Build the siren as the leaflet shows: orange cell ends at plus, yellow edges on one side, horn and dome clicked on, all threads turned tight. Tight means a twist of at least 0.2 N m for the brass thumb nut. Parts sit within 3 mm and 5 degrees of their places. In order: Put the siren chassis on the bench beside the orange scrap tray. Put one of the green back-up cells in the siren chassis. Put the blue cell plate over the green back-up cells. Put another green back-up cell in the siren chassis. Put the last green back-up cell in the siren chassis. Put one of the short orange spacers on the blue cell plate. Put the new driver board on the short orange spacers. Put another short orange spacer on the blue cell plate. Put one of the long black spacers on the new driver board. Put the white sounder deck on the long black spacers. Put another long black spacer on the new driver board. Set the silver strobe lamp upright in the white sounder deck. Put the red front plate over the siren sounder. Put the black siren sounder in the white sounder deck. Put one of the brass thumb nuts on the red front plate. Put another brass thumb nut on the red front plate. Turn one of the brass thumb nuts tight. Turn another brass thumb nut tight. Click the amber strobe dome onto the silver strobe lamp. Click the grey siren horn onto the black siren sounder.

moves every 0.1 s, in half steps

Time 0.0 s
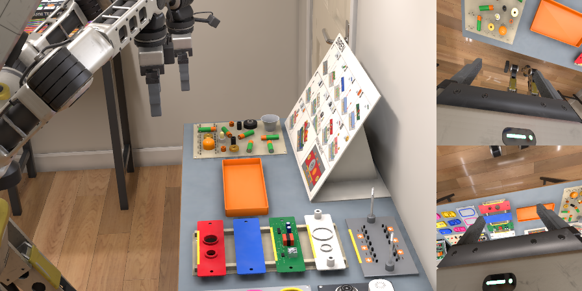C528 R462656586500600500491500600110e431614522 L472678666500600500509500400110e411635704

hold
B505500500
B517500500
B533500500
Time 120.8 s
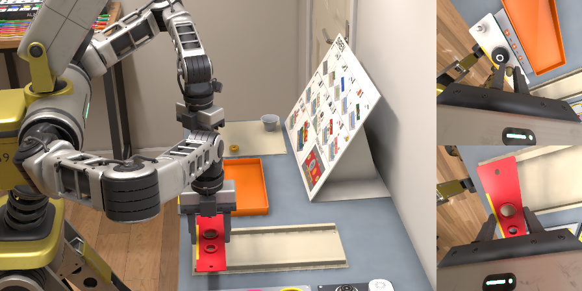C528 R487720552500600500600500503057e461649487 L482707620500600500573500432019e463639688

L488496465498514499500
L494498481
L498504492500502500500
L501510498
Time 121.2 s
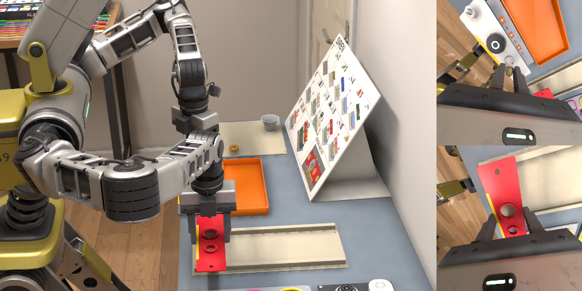C528 R487720552500600500600500503057e461649487 L480707614500600500568500427019e465639684

L502512501
L500508500
hold
hold
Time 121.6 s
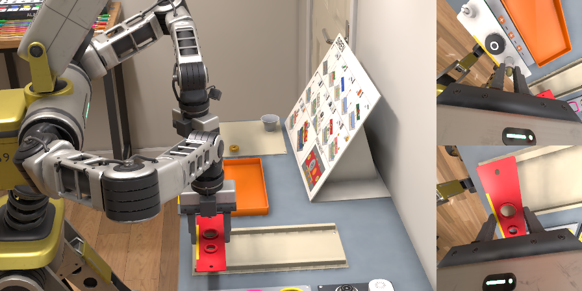C528 R487720552500600500600500503057e461649487 L480709614500600500568500427019e466640684

hold
L501504503498500499500
L501510503
L501514503
L501514503
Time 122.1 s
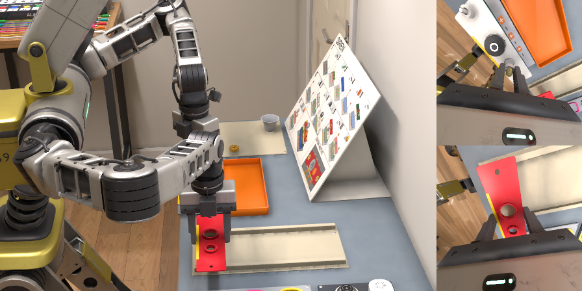C528 R487720552500600500600500503057e461649487 L480711615500600499568499427019e466641684

L502522501
L500528500
L500522500
hold
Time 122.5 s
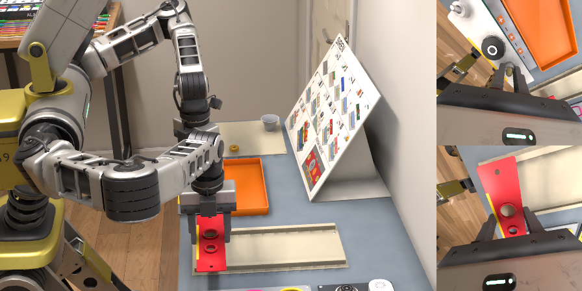C528 R487720552500600500600500503057e461649487 L480715615500600499569499427019e467643684

L500502500
hold
hold
L500500500500500500510
hold
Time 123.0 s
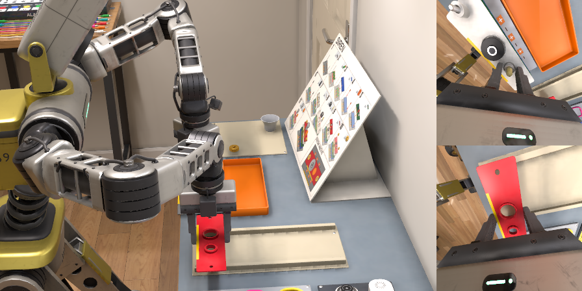C528 R487720552500600500600500503057e461649487 L480716615500600499568499427029e467644684

hold
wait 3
L500488500
L500466500
L500454500
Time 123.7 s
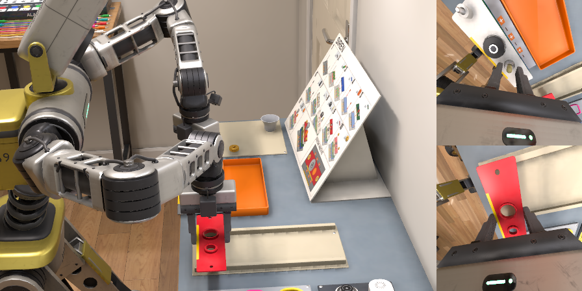C528 R487720552500600500600500503057e461649487 L480711615501600499568499427029e466642684

L500458500e489474502
L504470515500502500500
L513482538500506500500
L524496567500510500500
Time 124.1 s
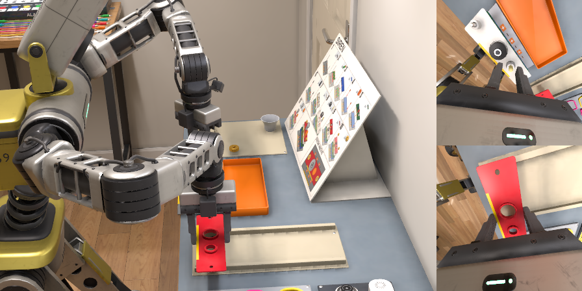C528 R487720552500600500600500503057e461649487 L482705620501600499566499425029e463639688

L532514595500514500500
L536528610500518500505
L537536612502518501500
L538538611502518501500e454530556
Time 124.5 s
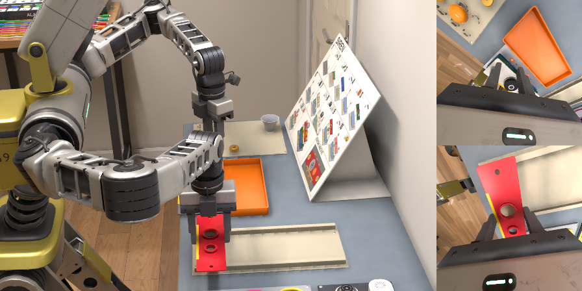C528 R487720552500600500600500503057e461649487 L490711643500600499557499418034e454646703

L536538610500516500500e456528547
L536536607501516498500e457526541
L534534603503516499500e467526531
L531528586502514501500e475518522
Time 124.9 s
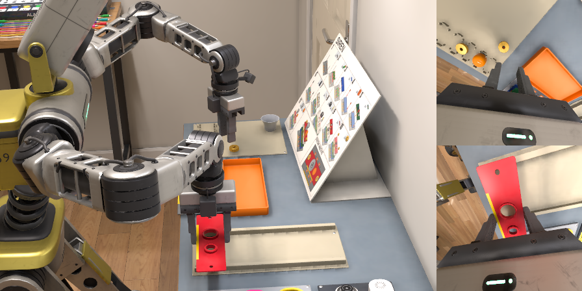C528 R487720552500600500600500503057e461649487 L498719665500600500547500412034e446652712

L522522563500510500500
L513514538501506498500
L507508522501504498500
L504502512
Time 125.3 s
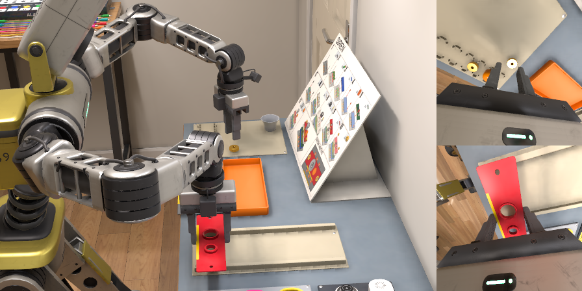C528 R487720552500600500600500503057e461649487 L501722673500600499543499410034e443654714

hold
L500500500
hold
hold
R496476534
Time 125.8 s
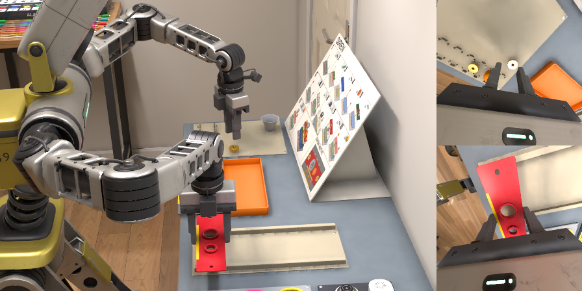C528 R487720552500600500600500503057e461649487 L501722673500600500543500410034e443654714

R491452569
R489436597
R488434610e549450592
R484450622e549454609
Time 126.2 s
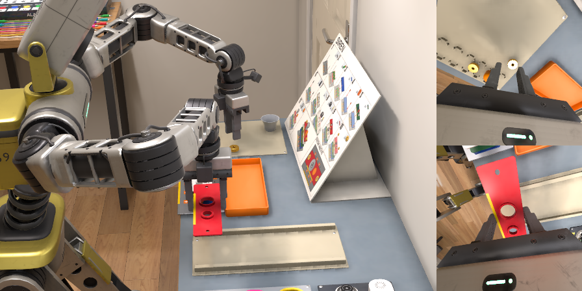C528 R486708571500600499600500503057e471641502 L501722673500600500543500410034e443654714

R484470630e547466619
R483488634e541480628
R483496634e531490628
R485500632e520498630
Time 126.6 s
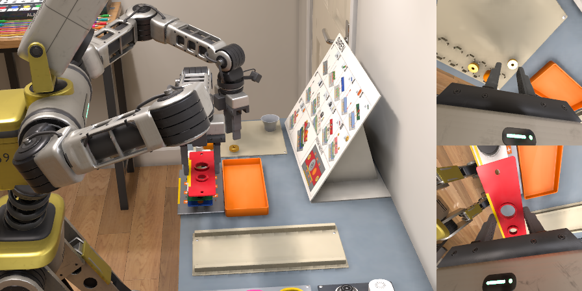C528 R482704599500600499600500503057e480636529 L501722673500600500543500410034e443654714

R486502626e509502622
R488506603
R492508575
R498508542
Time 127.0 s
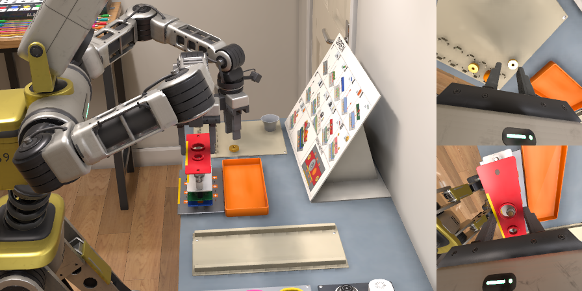C528 R480705621500600499600500503057e481637551 L501722673500600500543500410034e443654714

R500508522
R502510508
R501512503
R501510498
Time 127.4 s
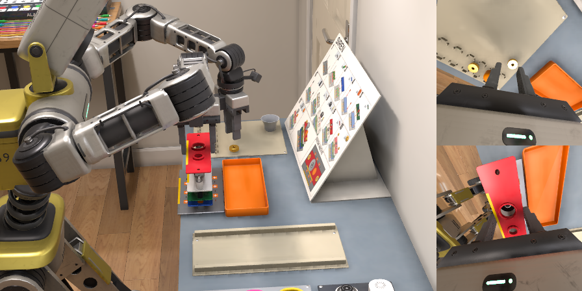C528 R480707624500600500600500503057e481638554 L501722673500600500543500410034e443654714

R499506497
hold
R500502500
hold
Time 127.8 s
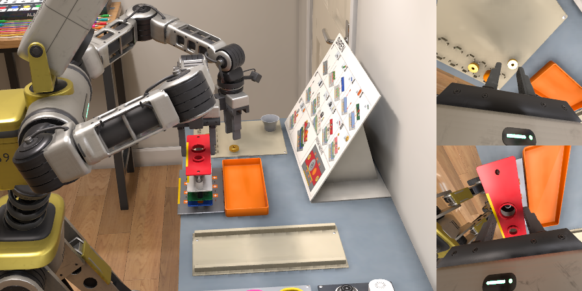C528 R480708624500600500600500503057e481639553 L501722673500600500543500410034e443654714

hold
R500504500
R500508500501498503500
R500514500
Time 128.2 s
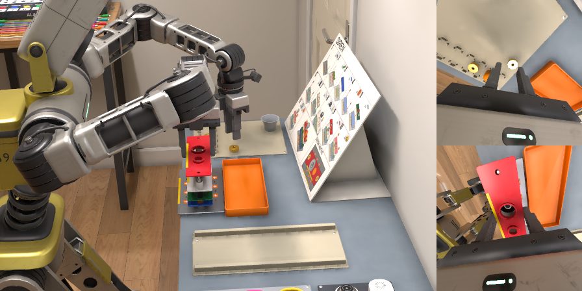C528 R480709624499600500600501503057e481639554 L501722673500600500543500410034e443654714

R500518500500500500500
R500520500
R500518500
R500512500
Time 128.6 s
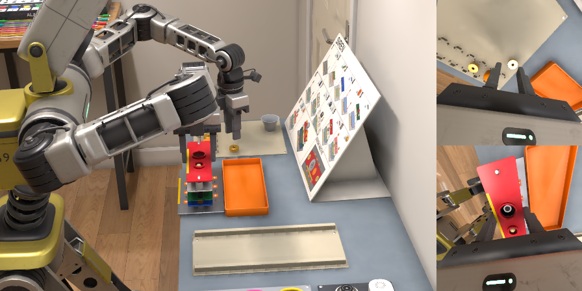C528 R480713624499600500600501503057e482641554 L501722673500600500543500410034e443654714

R500506500
hold
hold
R500500500500500500511
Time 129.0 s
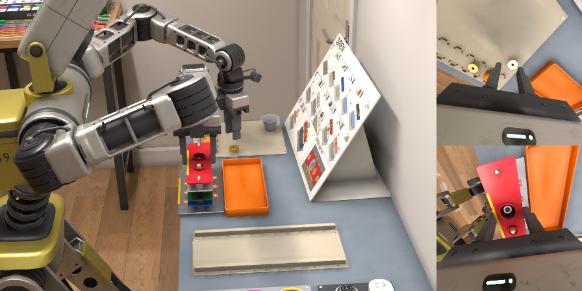C528 R480714624499600500600501503057e482642554 L501722673500600500543500410034e443654714

hold
hold
hold
R500488500
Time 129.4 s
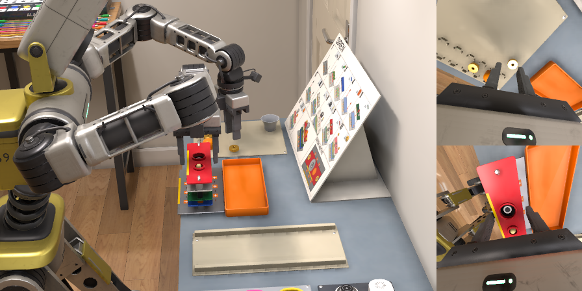C528 R480714624499600500600501503068e482642554 L501722673500600500543500410034e443654714

R500468500
R502462472
R503474425
R506486388500498500500 L501500496
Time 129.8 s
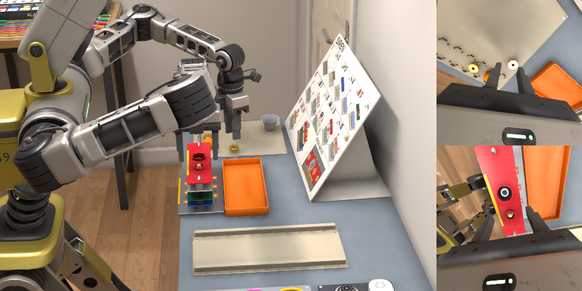C528 R480707614499600500600501503068e482638546 L501722673500600500543500410034e443654714

R505494375e491488378 L501500488
R505496372500498500466e481492376 L502500487
R505492372497496501500e470498373 L501500488
R506490371e459504375
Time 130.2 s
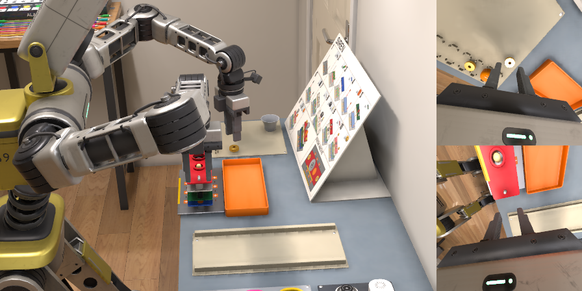C528 R481706587500600500600500506034e478637519 L501722671500600500543500410034e444654714

R506488371
R506488374500498500500
R506488378
R505492394498498499500
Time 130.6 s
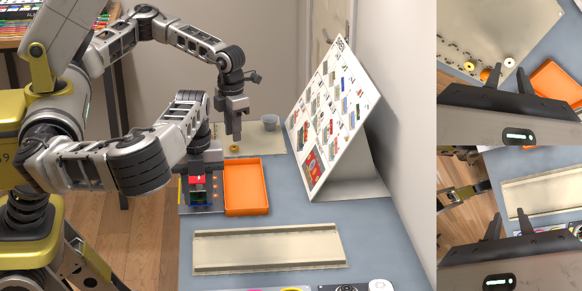C528 R482703561500600501600500507034e464641494 L501722671500600500543500410034e444654713

R504494420497498501500 L500500500
R503496449e464510464
R503498471e477502480
R500500486
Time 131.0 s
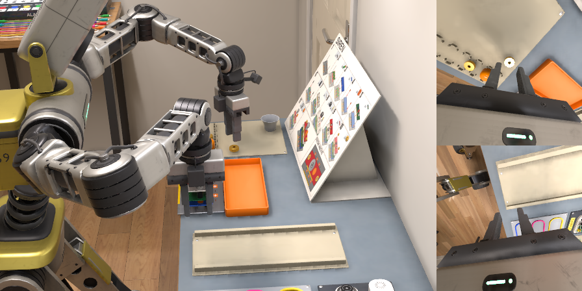C528 R482702551500600500600500507034e455644484 L501722671500600500543500410034e444654713

hold
hold
hold
L500508500
L503520499
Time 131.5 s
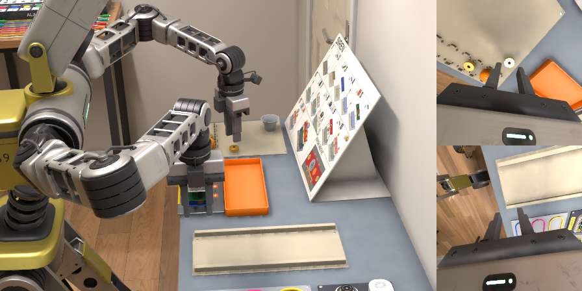C528 R482702551500600500600500507034e455644484 L501723671500600500543500410034e444654713

L503532499
L500538500
L497534501
L500524500
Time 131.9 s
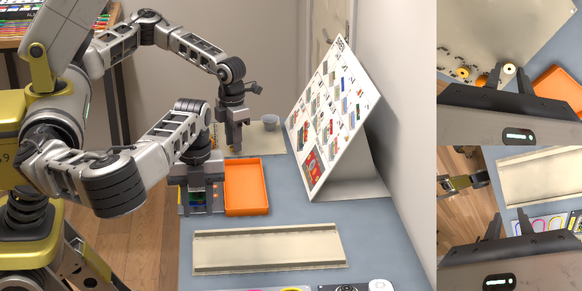C528 R482703551500600500600500507034e455644484 L501730671500600500543500410034e445657713

L500512500
R501500498 L500506500500500500484
hold
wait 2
L499496497
